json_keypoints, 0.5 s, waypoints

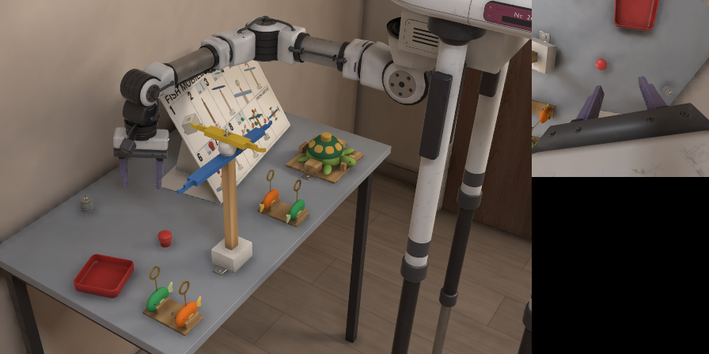R 664 415 160, 4 10 -99, 78 62 9, 62. Base. Camera -285 1292 1040, 47 -67 -57, -82 -57 0
{"arm": {"points": [659.1, 403.2, 279.4, 631.8, 389.7, 156.3, 696.0, 440.3, 163.8]}, "base": [0.0, 0.0, 0.000]}

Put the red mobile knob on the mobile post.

{"arm": {"points": [622.4, 407.5, 168.3, 602.6, 371.8, 48.2, 642.5, 443.6, 48.4]}}
